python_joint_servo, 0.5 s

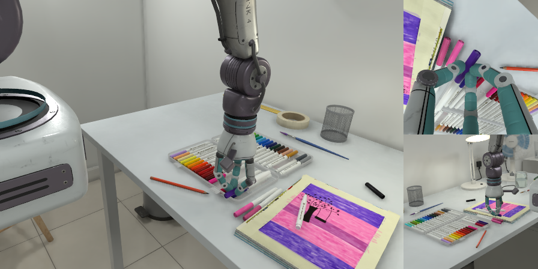R joints 6 62 103 16 -98, 424 -37 58, -1 0 -100, -3 100 0, 4, tips 0 -15 123, 5 3 122, -5 3 122. Torso joints 681. Camera 42 -366 404, 60 68 -43, 76 -65 4
arm.servo_j([0.103, 1.075, 1.792, 0.281, -1.706])
arm.gripper.move(0.004)
arm.move_thumb(0.000, -0.015, 0.123)
arm.move_index(0.005, 0.003, 0.122)
arm.move_middle(-0.005, 0.003, 0.122)
torso.move(0.681)

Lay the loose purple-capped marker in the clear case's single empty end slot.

arm.servo_j([0.056, 1.196, 1.491, 0.460, -1.650])
arm.gripper.move(0.000)
arm.move_thumb(0.000, -0.001, 0.117)
arm.move_index(-0.009, -0.004, 0.113)
arm.move_middle(0.008, -0.005, 0.113)
